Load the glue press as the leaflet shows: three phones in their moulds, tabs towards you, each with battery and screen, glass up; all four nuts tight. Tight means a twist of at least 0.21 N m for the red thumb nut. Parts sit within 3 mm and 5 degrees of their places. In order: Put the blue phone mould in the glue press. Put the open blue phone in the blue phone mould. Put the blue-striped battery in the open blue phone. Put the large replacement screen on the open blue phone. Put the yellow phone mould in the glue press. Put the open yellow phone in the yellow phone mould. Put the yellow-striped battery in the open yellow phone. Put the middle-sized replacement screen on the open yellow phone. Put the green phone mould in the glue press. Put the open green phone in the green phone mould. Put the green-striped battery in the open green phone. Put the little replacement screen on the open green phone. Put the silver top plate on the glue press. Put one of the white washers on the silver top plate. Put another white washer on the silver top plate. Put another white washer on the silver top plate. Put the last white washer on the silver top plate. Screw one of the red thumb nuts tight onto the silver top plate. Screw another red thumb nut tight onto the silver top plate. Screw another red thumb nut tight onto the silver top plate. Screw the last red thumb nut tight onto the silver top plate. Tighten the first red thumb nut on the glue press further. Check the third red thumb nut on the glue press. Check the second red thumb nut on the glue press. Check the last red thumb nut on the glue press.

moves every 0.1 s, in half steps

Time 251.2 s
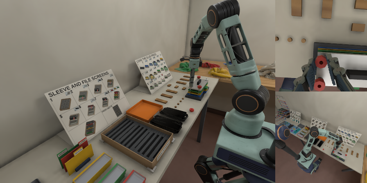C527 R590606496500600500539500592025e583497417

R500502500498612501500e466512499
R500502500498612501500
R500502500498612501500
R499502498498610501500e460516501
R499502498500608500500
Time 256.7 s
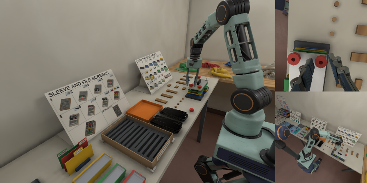C527 R590606496500600500403500524032e593495419

hold
hold
R497500500500508500500
R499500498500548500493
R499500498500590500504
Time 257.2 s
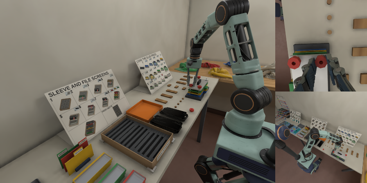C527 R591606496500600500412500547025e592496419

R499500498500608500500
R497500500500612500500
R497500500500610500500e472504497
R497500500501612502500
R499500498501612502500
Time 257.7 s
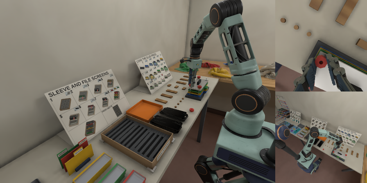C527 R591607496500600500497500600025e586496418

R497500500501612502500
R497500500498610501500e468512498
R497500500500612503500
R499500498500612500500
R500500500500610500500e462514500
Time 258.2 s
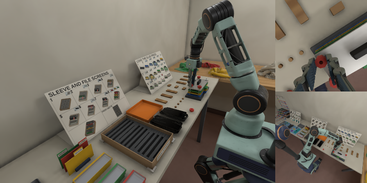C527 R591607496500600500586500551025e578499417

R500500500498610501500
R500502500500612500500
R499502498501610502500e459522499
R500502500501610502500
R500502500500612500500
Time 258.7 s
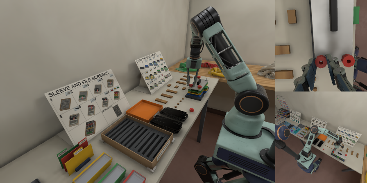C527 R591606496500600500587500451025e567505417

R500502500498612501500
R500502500498612501500e454534506
R500502500500612500500
R499502498500610500500
R500502500500612500500e457542506
